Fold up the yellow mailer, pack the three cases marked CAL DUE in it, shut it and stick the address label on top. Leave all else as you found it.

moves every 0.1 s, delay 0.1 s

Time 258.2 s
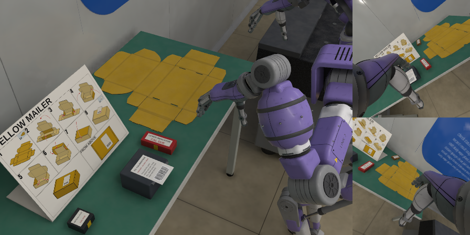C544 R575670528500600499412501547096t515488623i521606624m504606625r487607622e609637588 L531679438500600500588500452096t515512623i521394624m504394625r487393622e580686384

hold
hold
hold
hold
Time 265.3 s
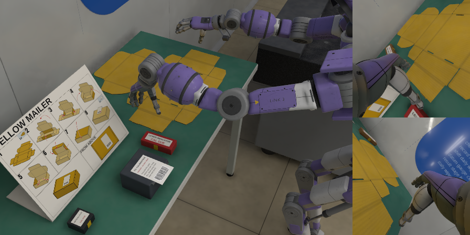C544 R513735628458585531411455504096t515488623i521606624m504606625r487607622e628706593 L473735510516597482565476428096t515512623i521394624m504394625r487393622e542691463

R509510506486506480500e476483495
R512506506489504480500e477480496
R514503503492502481500e480480496
R514500501493500483500e482481496
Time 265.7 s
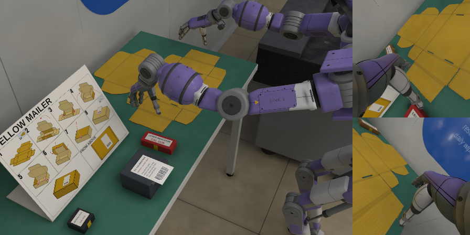C544 R519739630488598513403485518096t515488623i521606624m504606625r487607622e617699590 L473735510516597482565476428096t515512623i521394624m504394625r487393622e542691463

R514500498493499485500e484482496
R514499495494499486500e487483496
R512497494495499488500e489485497
R510497493495498490500e491488497
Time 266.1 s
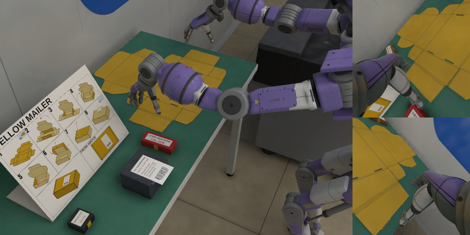C544 R526739628510599504402509517096t515488623i521606624m504606625r487607622e610691588 L473735510516597482565476428096t515512623i521394624m504394625r487393622e542691463

R509497494495498492500e493490498
R506497495496499495500e495491498
R503498497498499497500e497494498
hold
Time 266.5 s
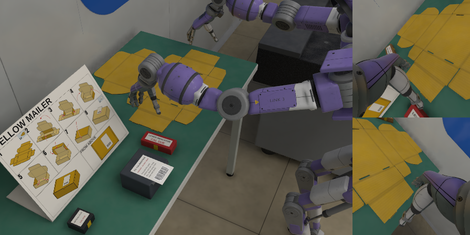C544 R530738625520598497403520514096t515488623i521606624m504606625r487607622e607687587 L473735510516597482565476428096t515512623i521394624m504394625r487393622e542691463

R501501500
hold
hold
Rt503501500i500503499m500499500r500499500
Rt499512502i502508497m500485501r500490501
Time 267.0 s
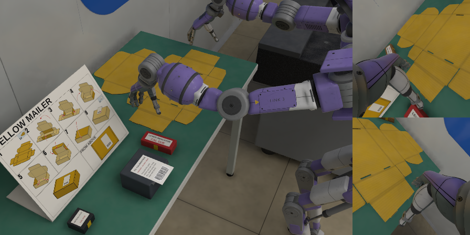C544 R530738625520598497403521513096t515488623i521606624m504606625r487607622e607686587 L473735510516597482565476428096t515512623i521394624m504394625r487393622e542691463

Rt498522502i502506497m500484501r499484503
Rt497536502i503506497m499487502r497484502
Rt500536499i502506497m499484499r497484501
Rt503538492m500484498r498484500
